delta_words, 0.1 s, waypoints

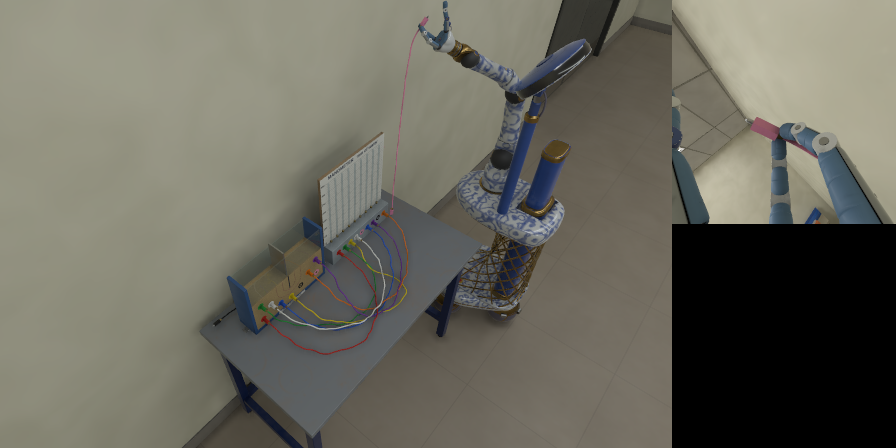R 304 815 1790, -83 -56 -8, -56 83 -6, 72, tips 0 -113 126, 8 -1 147, -11 -1 147. Base. Camera 1768, -2 72 69, 100 3 0

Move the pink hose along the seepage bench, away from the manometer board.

R up 1 tipaway 0 close 14t500501501i488496494m511500496 B501500500
